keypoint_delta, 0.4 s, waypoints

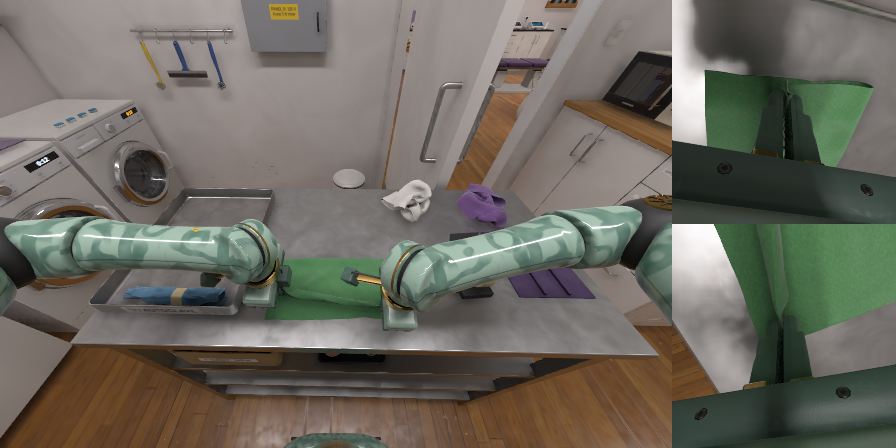R 105 457 212, 0 97 25, 4 -25 97, 2. L -131 455 251, 0 97 25, 4 -25 97, 4. Base. Head 0 45. Camera 476, 0 71 71, 100 0 0

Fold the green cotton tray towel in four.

R500500499500500497500498506 L500500500500499505500501496 B500500500 E500500
